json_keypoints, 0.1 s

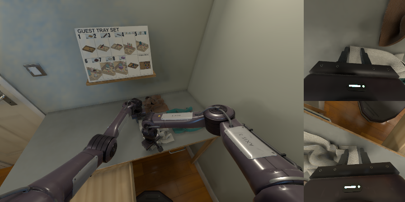R 430 3 817, 5 -4 -100, -68 73 -6, 36. L 641 98 814, 2 -6 -100, 25 -97 6, 36. Base. Head 0 43. Camera 137 1 1515, 73 0 -68, 0 -100 0
{"right": {"points": [424.5, 7.4, 936.6, 449.1, -17.8, 818.6, 411.4, 23.1, 815.2]}, "left": {"points": [638.7, 104.5, 934.0, 648.1, 70.5, 815.8, 634.0, 125.1, 812.5]}, "base": [0.0, 0.0, 0.000], "head": [0.001, 0.750]}

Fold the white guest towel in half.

{"right": {"points": [425.6, 6.5, 934.0, 445.2, -13.9, 815.4, 415.6, 18.1, 813.0]}, "left": {"points": [638.6, 104.0, 930.9, 646.3, 76.4, 812.2, 635.2, 119.5, 809.8]}, "base": [0.2, -0.1, 0.000]}
